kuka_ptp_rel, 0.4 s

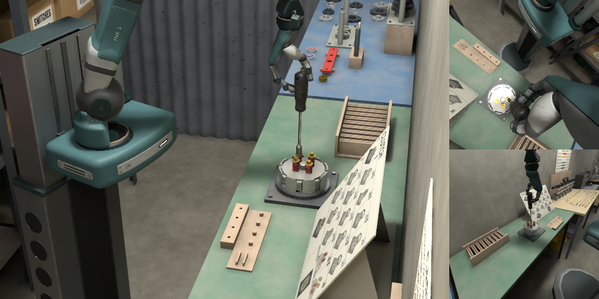R joints -45 14 96 71 -151, 420 322 298, 57 16 -80, -77 -22 -60, 38, tips 14 21 124, 24 73 125, 6 75 126. Torso joints 663. Base. Camera 1182 -1097 1041, -50 71 -50, 83 56 -2

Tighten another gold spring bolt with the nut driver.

PTP_REL {A1 -0.66, A2 5.24, A3 -7.26, A4 1.85, A5 49.57}
GRIP(23.0)
